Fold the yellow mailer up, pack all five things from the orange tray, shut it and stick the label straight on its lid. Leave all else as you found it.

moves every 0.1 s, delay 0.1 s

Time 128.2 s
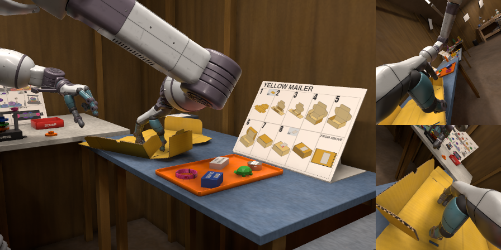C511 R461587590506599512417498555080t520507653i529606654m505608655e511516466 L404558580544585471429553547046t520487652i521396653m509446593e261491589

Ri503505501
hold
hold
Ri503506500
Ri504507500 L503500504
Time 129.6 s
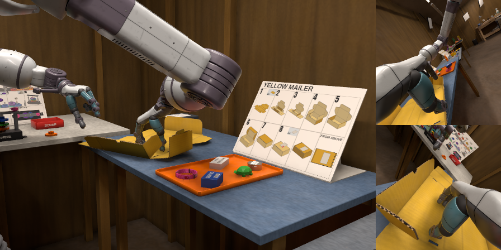C511 R461587590507599512416499555079t521508654i529607654m505608655e511516466 L406560581543586472428551547050t521491653i521393654m509446593e263493590

Rt501507500i501497501m500500499 L507524500503500505500t500509500i500491500
Rt501505500i501498500m500502500 L504526500503500505500
Rt501504500i501499501 L503526500503500505500
Rt501503500 L502524501
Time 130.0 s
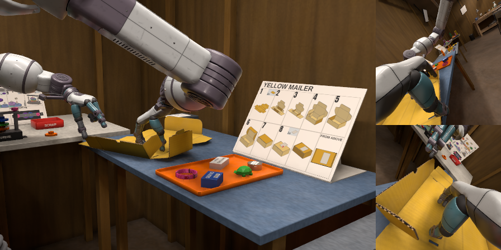C511 R461587590507599512416499555078t521508653i529607654m506606654e511516466 L409572580536590476425543550068t521502653i521382654m509446593e270495593

Rt501502500i501500500 L504517505501500502500e508504502
Rm500501500 L510501517e511498507
L518486528e515495510
Rt501502500 L522486527e519498510
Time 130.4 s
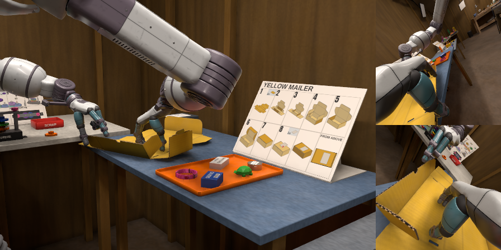C511 R461587590507599512416499555079t521507653i529607654m506607654e511516466 L412575584534591478424541550068t521502653i521382654m509446593e274496595

Rt501502500i501501501 L526488521500500500500e521499510
L528490510e522500510
L529491499e521501509
L530494490t499498500e521502508
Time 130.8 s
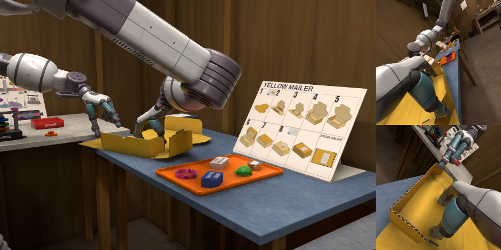C511 R461587590507599513416499555079t521507653i528606654m506607654e511516466 L423569591534591478424541550070t522504653i521382654m509446593e284496599

L529499483e520503506
L525504479t499496500e518504504
Rt501501500 L518509477t499496501e513505501
L509512477t499496501e506506499
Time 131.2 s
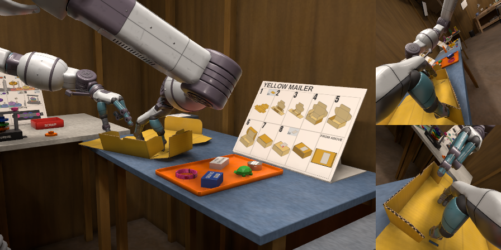C511 R461587590506599513416499554079t521507653i528607654m506607654e511516466 L434569583534592478424540550069t521503653i521382654m509446593e292497601

L503506485t500497501
L497494500
Rt501501501 L493483512
L487480513t501500500
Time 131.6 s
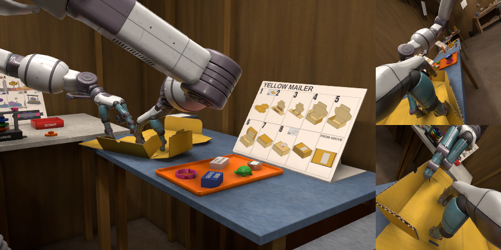C511 R461587590506599513416498554079t521507652i528607654m506607654e511516466 L435569578534592478424540550066t520500654i521382654m509446593e291497601

L483481509
L482481507t502501500e481485499
L480484510t501499500i500504500e480485498
L474490519500500501500t500496499i500507500e476487495
